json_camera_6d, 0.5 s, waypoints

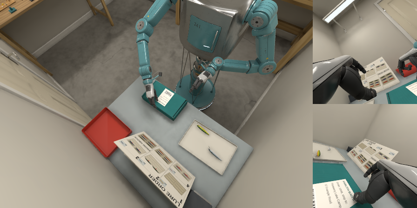R -2 -7 1013, 35 70 62, -15 70 -70, 34, tips 16 13 124, 15 82 125, 7 44 74. L 215 -87 917, -55 74 39, 34 -23 91, 36, tips 15 -11 125, 15 -82 126, 6 -44 74. Base. Camera 1005, -11 -40 -91
{"right": {"position": [-0.002, -0.007, 1.013], "rotation": [0.923, -0.153, -0.352, -0.151, 0.701, -0.698], "gripper": 0.034, "thumb": [0.016, 0.013, 0.124], "index": [0.015, 0.082, 0.125], "middle": [0.007, 0.044, 0.074]}, "left": {"position": [0.215, -0.087, 0.917], "rotation": [-0.763, -0.633, 0.130, 0.344, -0.228, 0.911], "gripper": 0.036, "thumb": [0.015, -0.011, 0.125], "index": [0.015, -0.082, 0.126], "middle": [0.006, -0.044, 0.074]}, "base": [0.000, 0.000, 0.000]}

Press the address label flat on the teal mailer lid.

{"right": {"position": [-0.042, -0.088, 0.961], "rotation": [0.924, -0.153, -0.351, -0.149, 0.700, -0.699], "gripper": 0.037, "thumb": [0.014, 0.010, 0.124], "index": [0.015, 0.082, 0.125], "middle": [0.006, 0.044, 0.074]}, "left": {"position": [0.214, -0.087, 0.917], "rotation": [-0.763, -0.633, 0.130, 0.344, -0.228, 0.911], "gripper": 0.036, "thumb": [0.015, -0.012, 0.125], "index": [0.015, -0.082, 0.126], "middle": [0.006, -0.044, 0.074]}, "base": [0.000, 0.000, 0.000]}
